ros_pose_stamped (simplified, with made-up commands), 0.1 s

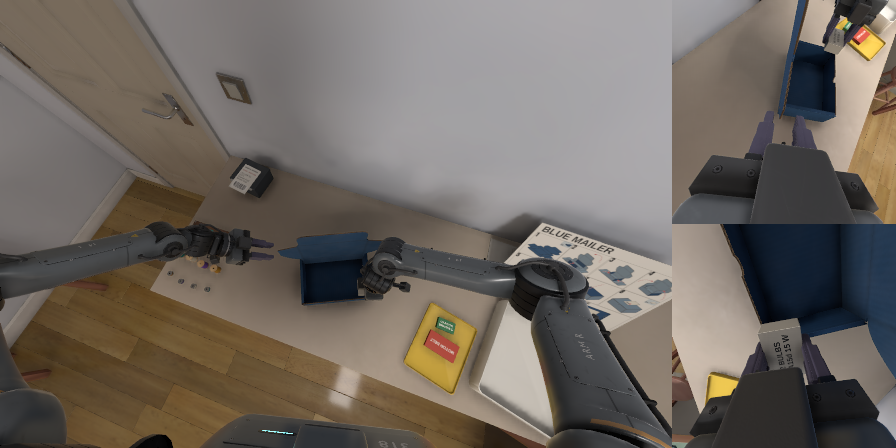R 328 -96 989, 0 0 -100, 99 10 0, 47. L 400 236 1077, 11 -72 -68, -98 -19 4, 29. Base. Head 5 69. Camera 216 5 1840, 36 3 -93, 9 -100 0
right_pose: {position: {x: 0.3278, y: -0.0961, z: 0.9886}, orientation: {x: -0.671, y: -0.742, z: 0.003, w: 0.001}}
right_gripper: {position: 0.0465}
left_pose: {position: {x: 0.4000, y: 0.2355, z: 1.0771}, orientation: {x: 0.712, y: -0.579, z: 0.295, w: 0.267}}
left_gripper: {position: 0.0290}
base: {forward: 0.0000, left: 0.0000, turn_left: 0.000}
head: {pan: 0.089, tilt: 1.199}

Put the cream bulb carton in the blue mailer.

right_pose: {position: {x: 0.3517, y: -0.0599, z: 0.9806}, orientation: {x: -0.648, y: -0.762, z: 0.003, w: 0.001}}
right_gripper: {position: 0.0426}
left_pose: {position: {x: 0.4003, y: 0.2356, z: 1.0770}, orientation: {x: 0.712, y: -0.579, z: 0.295, w: 0.267}}
head: {pan: 0.092, tilt: 1.199}
